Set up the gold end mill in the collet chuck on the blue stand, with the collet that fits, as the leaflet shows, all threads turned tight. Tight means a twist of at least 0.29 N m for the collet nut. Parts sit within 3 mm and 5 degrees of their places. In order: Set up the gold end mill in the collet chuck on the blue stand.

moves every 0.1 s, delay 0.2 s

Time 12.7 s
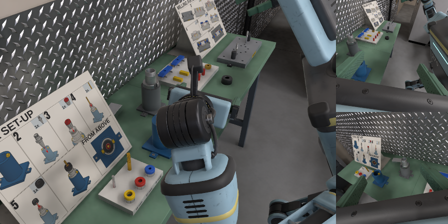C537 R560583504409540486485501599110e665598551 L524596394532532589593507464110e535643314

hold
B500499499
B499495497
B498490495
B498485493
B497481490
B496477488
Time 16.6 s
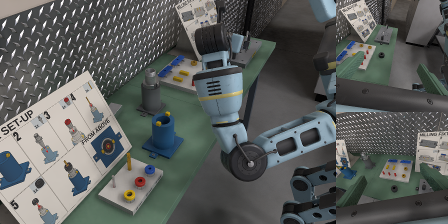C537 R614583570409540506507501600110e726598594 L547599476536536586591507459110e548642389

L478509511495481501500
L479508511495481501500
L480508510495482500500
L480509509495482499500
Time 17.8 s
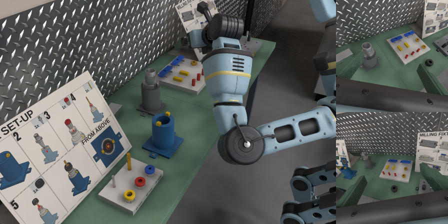C537 R613583570409540506507501600110e726598594 L521610489466558575592504538110e545632393

L484508506496482497500
L484509506496482496500
L485509506497481496500
L485509505497481496500
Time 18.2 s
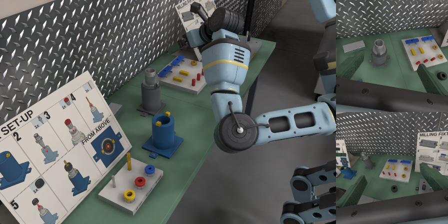C537 R614583570409540506507501600110e726598594 L513614492451564559579504562110e543629401

L485510505497482496500
L485510506497482495500
L485510506498482495500e499488520
L486510506498482496500e499484517
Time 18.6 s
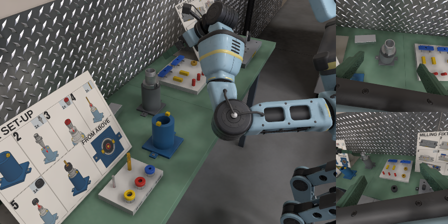C537 R614583570409540506507501600110e726598594 L507618494441570541559503581110e542626410

L485511506498482496500e500483517
L485512507499482495500e501482517
L485511506500482495500e502482518
L485513507500482495460e503489524
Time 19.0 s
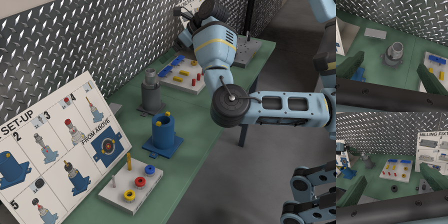C537 R614583570409540506507501600110e726598594 L500623497438575521535502594110e541620419

L484514508500482495500e504491528
L484515508500482494500e506490527
L484513508501484495500e507491526
L484514508501486496500
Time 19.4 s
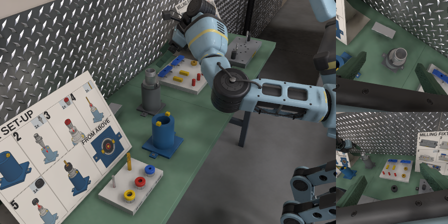C537 R614583570409540506507501600110e726598594 L493629500441580504508501600095e543614429

L485515508500490498500
L486513508500494499500
L489510507500497499500
L493507505
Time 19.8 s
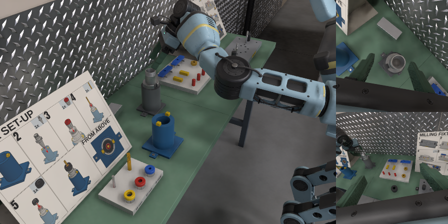C537 R614583570409540506507501600110e726598594 L486635504446584492486500599070e546612441

L496503502
hold
L500500500
hold
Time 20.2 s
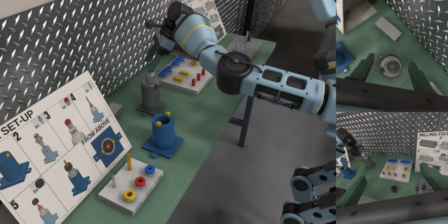C537 R614583570409540506507501600110e726598594 L483638506447584491484501599070e548612446

L500501501
L499505503
L499511505
L499520505501500501500
L499527504
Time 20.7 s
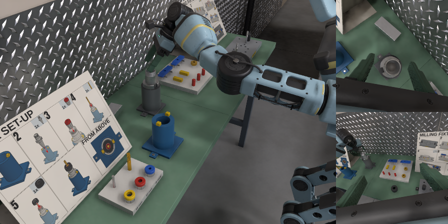C537 R614583570409540506507501600110e726598594 L482639506447584491484501599070e548612446

L499527501
L500522501
L500516500
L500510500
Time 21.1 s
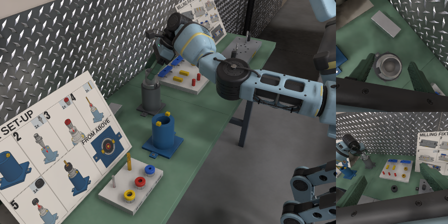C537 R613583570409540506507501600110e726598594 L482649508446584492484500599070e548618446

L500504500
hold
hold
L500500500500500500460
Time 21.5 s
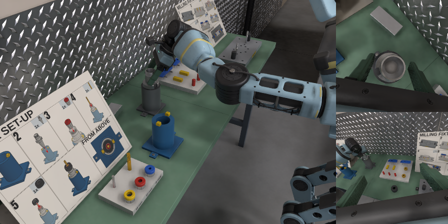C537 R614583570409540506507502600110e726598594 L482654508446584492484499599070e548620445

L500500500500500500460
L500500500500500500460
L500500500500500500460
L500500501500500500460
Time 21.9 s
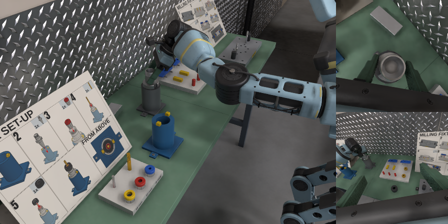C537 R614583570409540506507501600110e726598594 L482654508446584492484499599046e548620445

L500500501500500500490
L500500501500500500490
L500500501500500500490
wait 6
L500494501
L500487501500501500500
L500474502500504500500
L501460502501508501500
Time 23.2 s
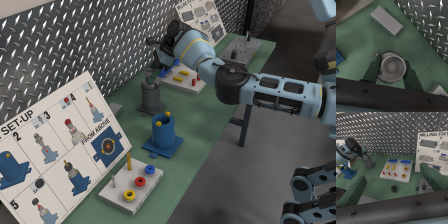C537 R613583570409540506507501600110e726598594 L482654508447584491484500599042e548620446

L503447501501513501500
L503443498500516501500
L504447490500517501500
L506457480500518501500
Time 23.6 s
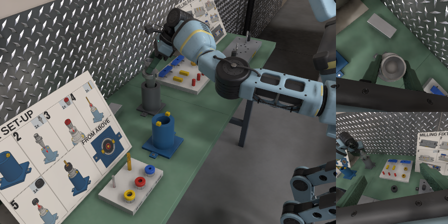C537 R613583571409540506507502600110e726598594 L482640509447584498495500600042e547613444

L507469469500519501500
L509482463500519500500
L510492460500518500500
L510496460500518500500
